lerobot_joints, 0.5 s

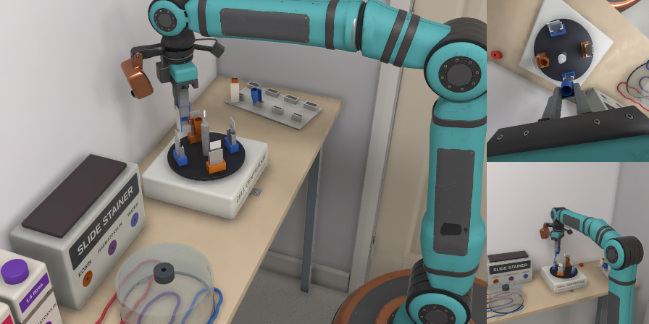R joints 9 2 91 0 87 -42, 672 -100 222, 0 0 -100, -54 84 0, 24. Camera 343 1014 943, 14 -79 -60, -99 -17 0
{"j1.pos": 9.4, "j2.pos": 2.0, "j3.pos": 91.1, "j4.pos": 0.2, "j5.pos": 86.7, "j6.pos": -41.9, "grip.pos": 21}

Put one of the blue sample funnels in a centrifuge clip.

{"j1.pos": 9.3, "j2.pos": 2.2, "j3.pos": 93.6, "j4.pos": 0.2, "j5.pos": 84.0, "j6.pos": -41.8, "grip.pos": 0}
